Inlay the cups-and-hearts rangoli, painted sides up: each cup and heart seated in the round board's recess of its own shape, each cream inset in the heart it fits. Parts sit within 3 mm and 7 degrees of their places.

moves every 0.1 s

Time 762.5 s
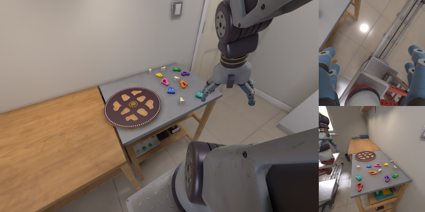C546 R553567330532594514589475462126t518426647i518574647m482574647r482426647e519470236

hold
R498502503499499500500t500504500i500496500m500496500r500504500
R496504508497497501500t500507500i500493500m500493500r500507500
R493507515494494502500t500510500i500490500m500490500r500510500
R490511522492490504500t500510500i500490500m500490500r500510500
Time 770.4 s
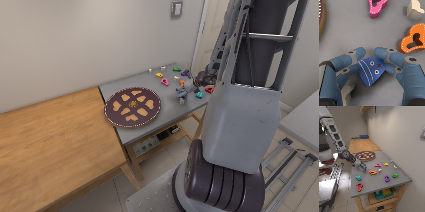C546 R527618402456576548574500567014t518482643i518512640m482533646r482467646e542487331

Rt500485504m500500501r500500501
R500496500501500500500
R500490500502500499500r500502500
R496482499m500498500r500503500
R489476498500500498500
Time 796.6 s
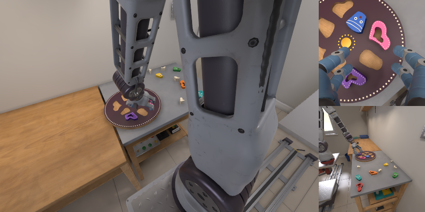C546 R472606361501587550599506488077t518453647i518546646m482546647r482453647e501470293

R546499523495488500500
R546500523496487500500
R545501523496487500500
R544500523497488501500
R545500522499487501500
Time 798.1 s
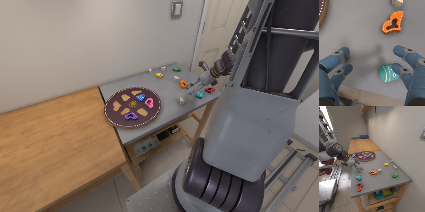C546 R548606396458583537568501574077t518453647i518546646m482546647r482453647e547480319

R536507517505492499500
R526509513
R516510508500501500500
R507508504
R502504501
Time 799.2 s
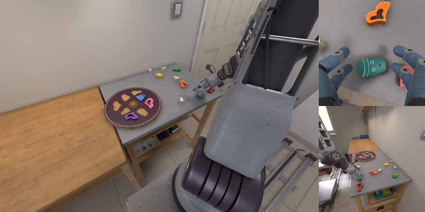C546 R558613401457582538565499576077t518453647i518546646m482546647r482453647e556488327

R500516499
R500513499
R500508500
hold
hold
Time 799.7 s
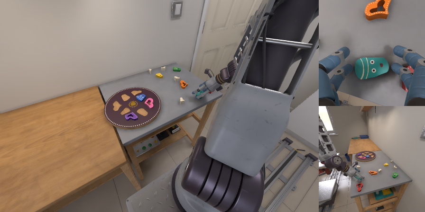C546 R558618401457582538565499576077t518453647i518546646m482546647r482453647e558491330

hold
Rt500504500i500496500m500497500r500503500
Rt500505500i500495500m500496500r500505500
Rt500505500i500495500m500496500
Rt500505500i500495500m500495500r500505500
Rt500501500i500499500m500499500r500501500
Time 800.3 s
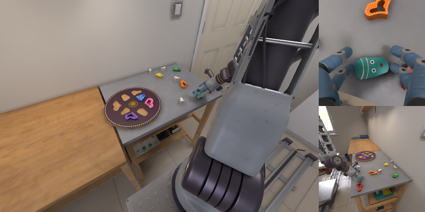C546 R558618401457582538565499576066t518459647i518541646m482542647r482458647e558491330

Rt500509499i500486498m500487498r500514498
Rt500518497i500473495m500473495r500527495
Rt500523495i500468492m500467492r500533492
Rt500494501i500510502m500499500r500500501
hold
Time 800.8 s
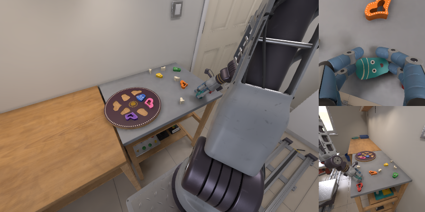C546 R558618401457582538565499576023t518477644i518516642m482539646r482461646e558491330

R500496500t500484503
R499490499501500499500m500498500
R495483497502502499500r500503499
R488477495502504499500m500497500
R478478491499510499500
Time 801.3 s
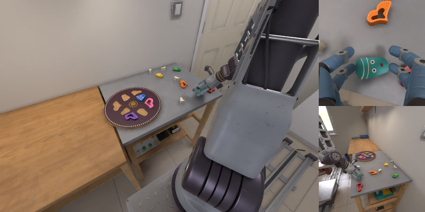C546 R555612400459582541567497574061t518461647i518539647m482541647r482460647e554486325

R467484487495520500500m500496500r500503500
R461491485493526500500r500504500
R460496484492528500500
R460499483493528500500m500496500
R459500482494529500500m500495500
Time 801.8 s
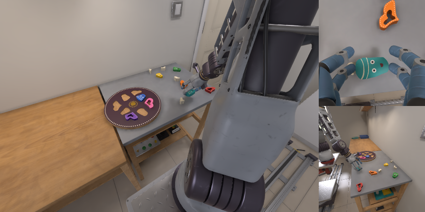C546 R536607393479586545593503537062t518461647i518539647m482540647r482460647e536475313

R456500481495529500500r500505500
R453500479495529499500
R453500478497529499500
R456500479499527498500m500495500r500506499
R457501480500525498500m500494499
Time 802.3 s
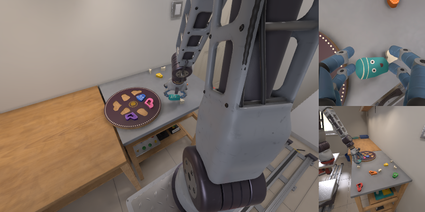C546 R512607382504590544599503484062t518461647i518539647m482540647r482460647e518471305

R456500480501525498500
R454500478503526498500
R452500477504527497500r500506499
R451501476505527497500m500493500
R451501476507526497500
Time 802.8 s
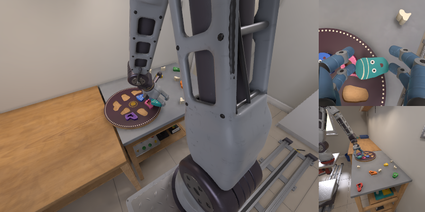C546 R488607370529586541579502439062t518461647i518539647m482540647r482460646e499474304

R456504479506521496500r500507500
R463509483503511497500m500493499
R473512489501503498500
R485512494499500498500m500492499
R494510498498499498500r500508499
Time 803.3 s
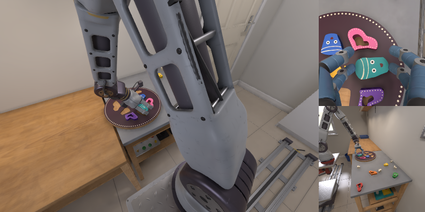C546 R471612362542582539566502425062t518461647i518539647m482540647r482460647e482480305

R498505500
hold
hold
R499501500501501500500m500492499r500509499
R499502500502501499500
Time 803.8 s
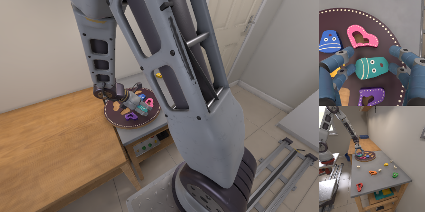C546 R470613362542582539566502425062t518461647i518539647m482540647r482460647e481481306

R499504500
R500504500
R500505500m500491499
R500505500
Rr500510500
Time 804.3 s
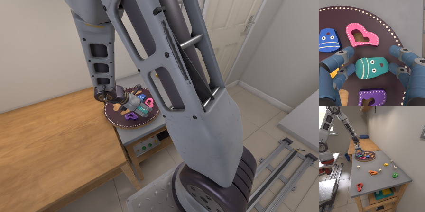C546 R470616362543581539566501425062t518461647i518539647m482540647r482460646e479483307

hold
hold
Rt500496500i500504500m500495499r500506499
Rt500493500i500507500m500498499r500502499
Rt500494500i500506500m500499499r500501499
Rm500499500r500500499
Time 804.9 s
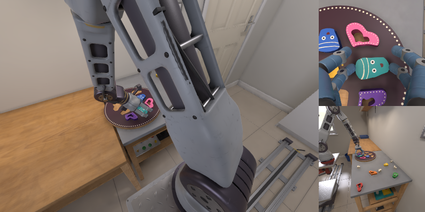C546 R470616362543581539566502425073t518455647i518544647m482541646r482460647e479483308

Rm500501500r500499500
Rr500499500
Rm500502500r500498500
Rm500503500r500497500
Rr500497500
Rm500503500r500497500
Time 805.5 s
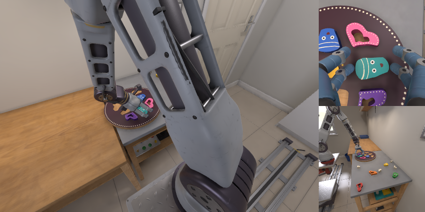C546 R470616362543581539566502425074t518455647i518545647m482544646r482456646e479483308

hold
R500497500t500503500i500497500m500496500r500504500
R500490500t500505500i500495500m500494500r500505500
R505484502r500505500
R513479506t500505500i500495500m500495500r500505500
R526480512t500505500i500495500m500496500r500505500
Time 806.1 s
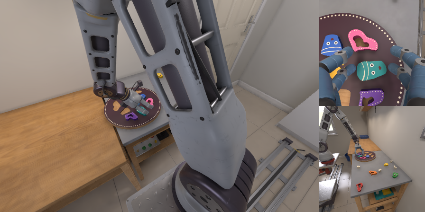C546 R472610363543581539566502425065t518460647i518540647m482539646r482460646e484479305

R539485519500501500500i500494500m500494500r500506500
R547492523t500515497i500478496m500478496r500521496
R549497524t500501500i500498500m500499500r500501500
R550499524i500504500r500496501
R550500524500501500500m500511502
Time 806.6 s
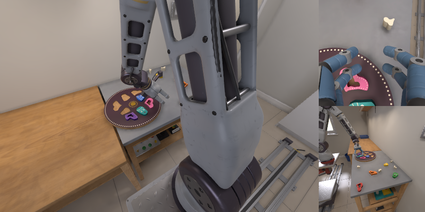C546 R497605375543581539565502424049t518466646i518531646m482531646r482469646e498475308

R549500524
R549500524
R550500524
R550500524500501500500
R549500524
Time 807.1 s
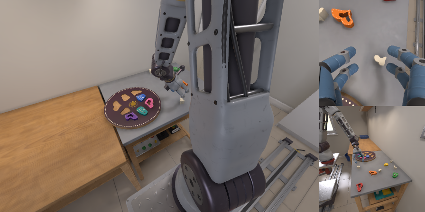C546 R524605388543582538564501424056t518464647i518536646m482536647r482465647e511476314

R549500524
R550501524
R550500524
R549500524500501500500
R549500524
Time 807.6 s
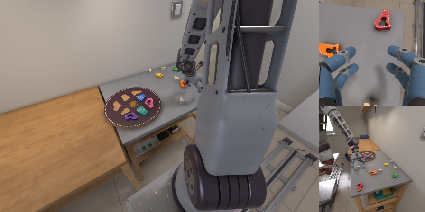C546 R551605401544582537564501423056t518464647i518536646m482536647r482465647e524479321

R549501524
R550501524
R545503522
R537506518500501500500
R526508513
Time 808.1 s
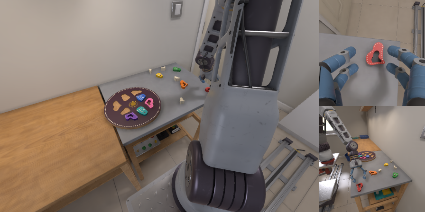C546 R576607412544582537563501422056t518464647i518536646m482536647r482465647e536484329

R516509508
R507508504
hold
hold
R500499500
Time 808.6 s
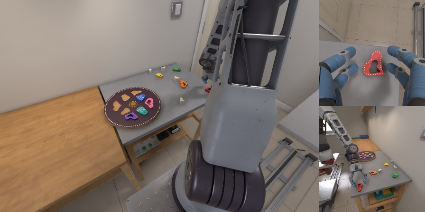C546 R580610415544582537563501422056t518464647i518536646m482536647r482465647e539487332

hold
R500503500500499500500
R500510500500498500500
R501515500
R501517500500499499500
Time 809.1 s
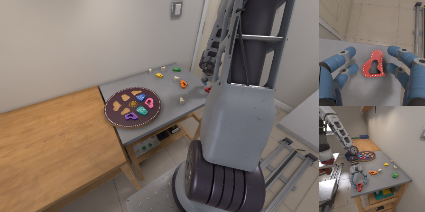C546 R580614415544582537564501423056t518464647i518536646m482536647r482465647e540489334

R500515500
R500510500
R500505500
R500502500
hold
R500500500
hold
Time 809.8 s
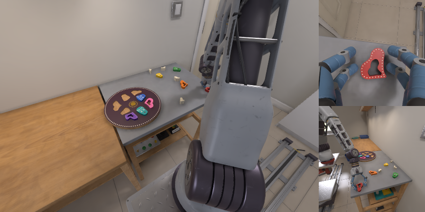C546 R580618415544582538565500424056t518464647i518536646m482536647r482465647e540491337

Rt500504500i500497500m500496500r500504500
Rt500505500i500495500m500495500r500505500
R500501500t500505500m500495500r500505500
Rt500505500i500495500m500495500r500505500
Rt500502500i500499500m500498500r500502500
Rt500508498i500489498m500489497r500512497
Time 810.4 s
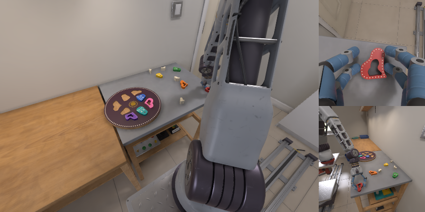C546 R580619415544582538565500424043t518471647i518530646m482531647r482470647e540491337

Rt500514495i500479494m500478493r500522493
Rt500516495i500477493m500475492r500525492
Rt500494502i500506502m500499501r500500501
Rm500499501
R500499500
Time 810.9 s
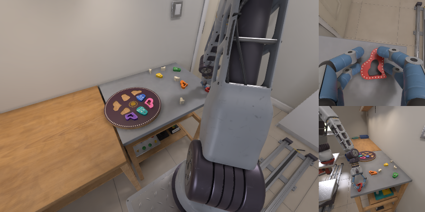C546 R580619415544582538565500424030t518476646i518521645m482530647r482470647e540491337

hold
R500496500m500497500r500503499
R500490500
R495484499m500496500r500504499
R487479499m500496499
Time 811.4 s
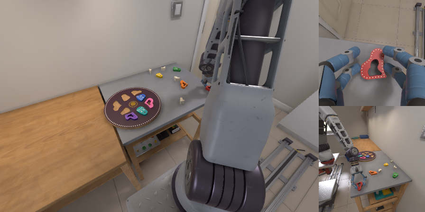C546 R580615415544582538565501424040t518472647i518527646m482530647r482470647e539489335

R475478498r500504499
R461483497m500495499
R451491496
R448496496m500495499r500505499
R448499496500501500500
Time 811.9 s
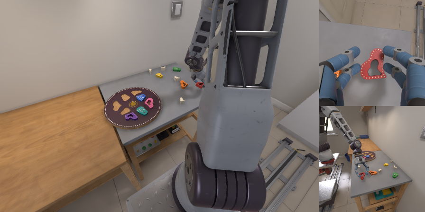C546 R559607413544581538565501424040t518472647i518527646m482529647r482470647e528484329

R447500496
R447500496500501500500m500494499r500506499
R447500496m500494498
R448500497
R448500497501501500500
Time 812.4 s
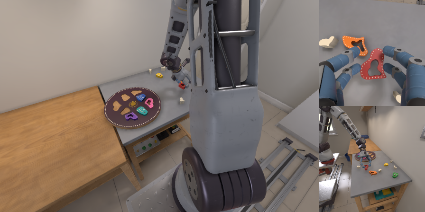C546 R530607411545581538563501423040t518472647i518527646m482529647r482470647e513484329

R448500496r500507499
R447501496m500494499r500507498
R448501496
R447500496500501500500m500493499r500507498
R447499497
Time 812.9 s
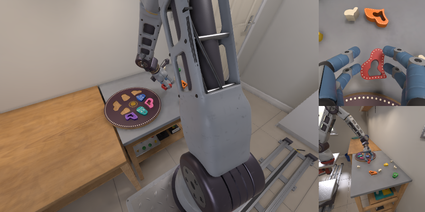C546 R501607409545581538562502422040t518472647i518527646m482529647r482471646e498486328

R447501497r500507499
R448500496500500500500
R448501496m500492499r500508499
R447501496500501499500
R447503496
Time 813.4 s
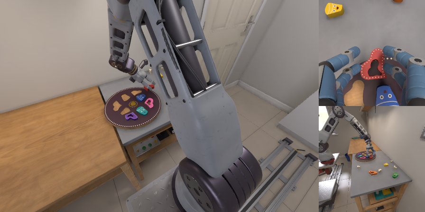C546 R473607407547580537561501421040t518472647i518527646m482529647r482471647e483492328

R452505497m500491498
R462508498
R473510498
R485511499r500509498
R494509500m500491498
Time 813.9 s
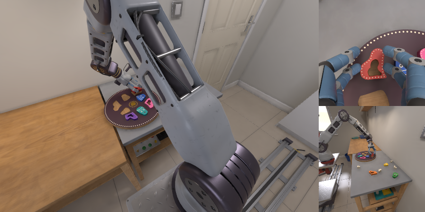C546 R455611406547580537561501421040t518472647i518527646m482529647r482471647e472500329

hold
R499500500
Rm500490498
Rr500510498
hold
R500501500501500500500
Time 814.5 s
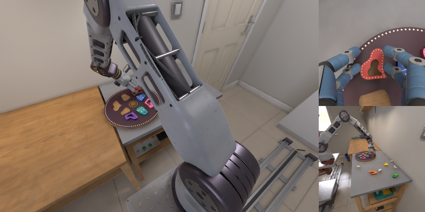C546 R454612406547580537561501421040t518472647i518527646m482529647r482471647e472501329

R500501500502500499500
R500502500502500498500m500490497
R500502500502500497500
R500502500502500498500r500511497
R500503500m500490498
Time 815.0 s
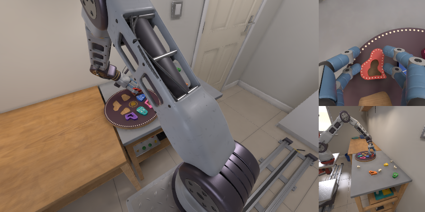C546 R454613406549578540561502421040t518472647i518527646m482529646r482471647e470502329

R500504500m500489498
R500505500
R500503500
hold
R500500500
hold
Rm500488497
Rt500497500i500504500m500492498r500507498
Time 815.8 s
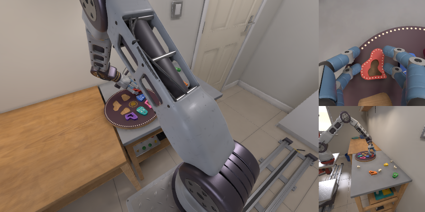C546 R454615406549577540561502421040t518472647i518528646m482529647r482471646e470503330

Rt500494500i500507500m500495498r500503498
Rm500497498r500503498
Rm500498499r500502499
Rm500499499r500502499
Rm500499500r500501500
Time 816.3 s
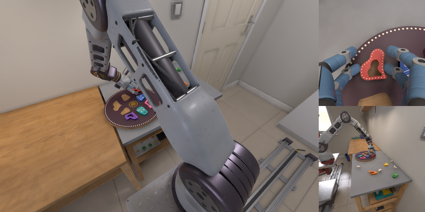C546 R454615406549577540561502421052t518466647i518534646m482530646r482470645e470503330

Rm500500501r500499500
Rm500501500
Rm500501500r500498501
Rm500502500r500497501
Rm500503501r500497501
hold
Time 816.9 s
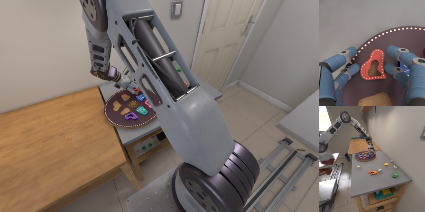C546 R454615406549577540561502421052t518466647i518534646m482533647r482467647e470503330

Rm500502500
Rr500499500
Rm500501500
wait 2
R500494500t500498500i500502500m500502500r500498500
R502487502t500494500i500505500m500505500r500495500
R508481508t500491500i500509500m500508500r500491500
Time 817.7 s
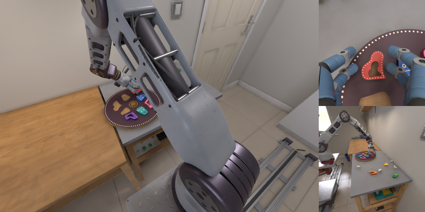C546 R455611407549577540561502421059t518462647i518537646m482537647r482463647e471501329

R515480516t500490500i500511500m500511500r500489500
R525484526t500492500i500509500m500509500r500491500
R534491535499499501500
R539496539499498501500
R539498540499498501500
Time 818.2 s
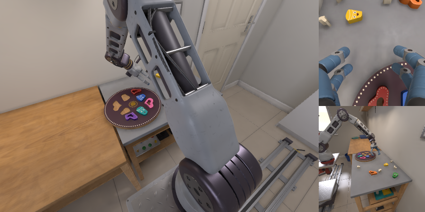C546 R471605423548578540562502422078t518453647i518547646m482547647r482453647e481499334

R539501539
R539501539500498501500
R539500540500498501500
R539500540499498501500
R539501540
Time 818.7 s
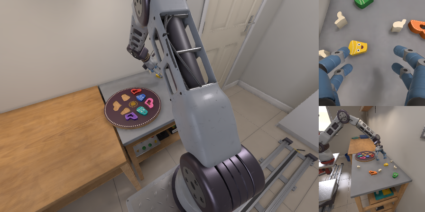C546 R492605445545580540565501424078t518453647i518547646m482547647r482453647e492504345

R539500539500498501500
R538501539500498501500
R538500540500498501500
R538501540
R539501540500499501500
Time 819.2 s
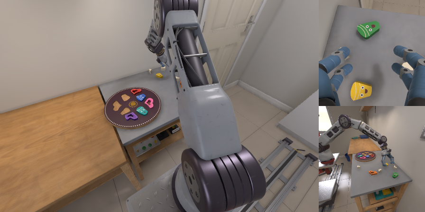C546 R513605466544581540566501425078t518453647i518547646m482547647r482453647e504514356

R539502540499498501500
R538502539
R532504533
R525506526501499500500
R517507517
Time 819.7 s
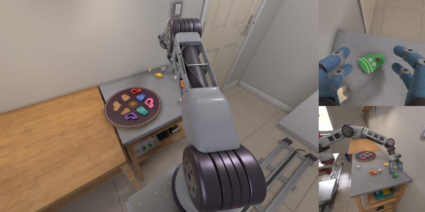C546 R531607483542581540568501427078t518453647i518547646m482547647r482453647e513531367

R510508510
R504505505
hold
hold
hold
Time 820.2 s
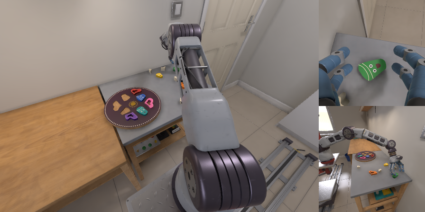C546 R533609485542581541568501427078t518453647i518547646m482547647r482453647e515535369

R499507500500499500500
R500514500500498500500
R500517499
R500516499500499500500
R500513500
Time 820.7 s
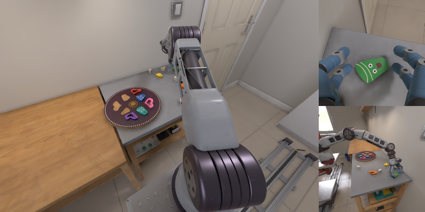C546 R532616485541581541570501428078t518453647i518547646m482547647r482453647e515537369

R500508500
R500503500
hold
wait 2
Rt500504500i500496500m500497500r500503500
Rt500505500i500495500m500495500r500505500
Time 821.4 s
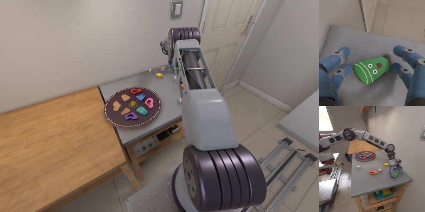C546 R532618485541581541570501428075t518455647i518546646m482546647r482454647e515538370

Rt500505500i500495500
Rt500504500i500495500m500495500r500505500
Rt500504500i500494500m500494500r500506500
Rt500514498i500479497m500479497r500521497
Rt500523495i500467492m500466492r500534492
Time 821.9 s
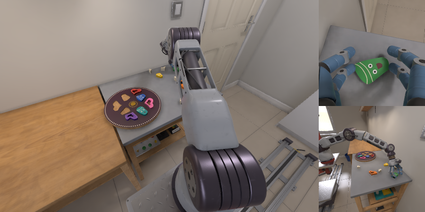C546 R532618485541581541570501428047t518467646i518530645m482540647r482460647e515538370

Rt500497500i500504501m500499500r500501500
hold
Ri500521504
hold
hold
